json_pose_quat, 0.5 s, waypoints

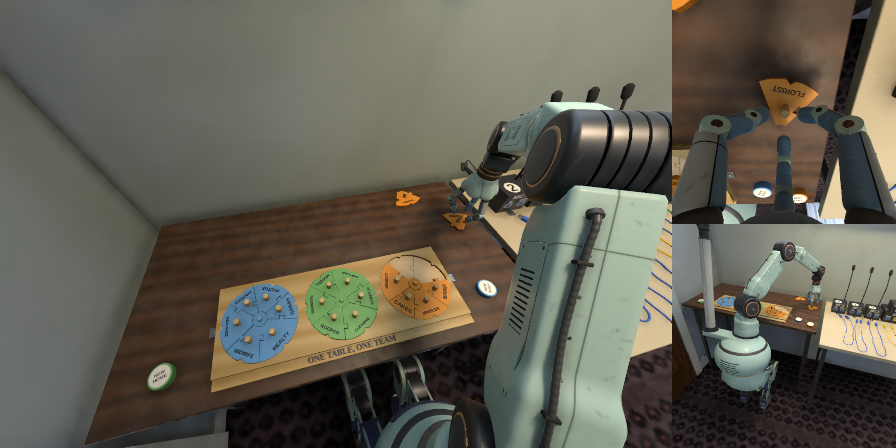R 463 -322 839, 1 0 -100, -52 -85 0, 37, tips 0 -27 147, 23 13 146, -23 13 147. Base. Head -13 50. Camera 65 193 1367, 63 -14 -76, -22 -98 0
{"arm": {"position": [0.463, -0.322, 0.839], "rotation": [0.000, -0.963, 0.271, -0.003], "gripper": 0.037, "thumb": [0.000, -0.027, 0.147], "index": [0.023, 0.013, 0.146], "middle": [-0.023, 0.013, 0.147]}, "base": [0.000, 0.000, 0.000], "head": [-0.222, 0.865]}

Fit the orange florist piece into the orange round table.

{"arm": {"position": [0.463, -0.324, 0.821], "rotation": [0.000, -0.963, 0.270, -0.003], "gripper": 0.020, "thumb": [0.000, -0.018, 0.147], "index": [0.016, 0.009, 0.147], "middle": [-0.015, 0.008, 0.147]}}
